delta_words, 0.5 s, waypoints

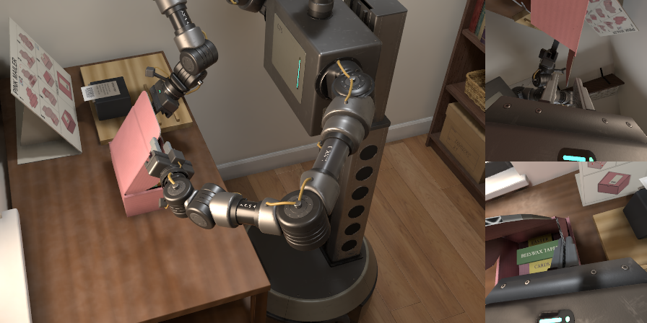R -275 1167 1409, -70 68 -23, -29 3 96, 2. L -194 1075 1200, -33 5 94, -78 -57 -25, 30. Base. Camera 2096, 1 69 73, 100 -2 0

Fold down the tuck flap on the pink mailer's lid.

R down 1 tipaway 0 close 2 L left 11 up 1 away 25 tipaway 3 tipright 1 close 30 B500500500
